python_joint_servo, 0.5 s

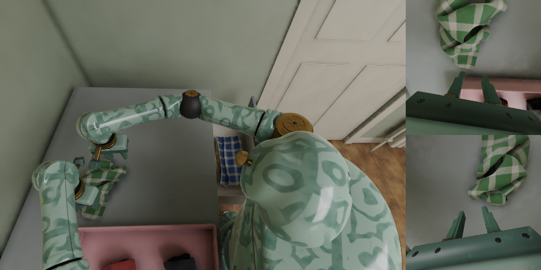R joints 96 11 -76 61 118 -123 -24, 627 -93 899, 1 -6 -100, 91 41 -1, 39. L joints 101 11 -86 60 124 -117 7, 621 89 899, -1 6 -100, -99 -16 0, 39. Torso joints 231. Base. Camera 263 151 1590, 12 -53 -84, -95 -31 6
right.servo_j([1.672, 0.197, -1.332, 1.059, 2.054, -2.144, -0.426])
right.gripper.move(0.039)
left.servo_j([1.760, 0.195, -1.505, 1.049, 2.164, -2.037, 0.125])
left.gripper.move(0.039)
torso.move(0.231)
base.move(0.000, 0.000, 0.000)

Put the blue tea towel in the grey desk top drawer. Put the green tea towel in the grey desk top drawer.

right.servo_j([1.577, 0.174, -1.272, 0.995, 1.937, -2.055, -0.710])
left.servo_j([1.677, 0.190, -1.484, 0.963, 2.050, -1.936, 0.030])
left.gripper.move(0.038)
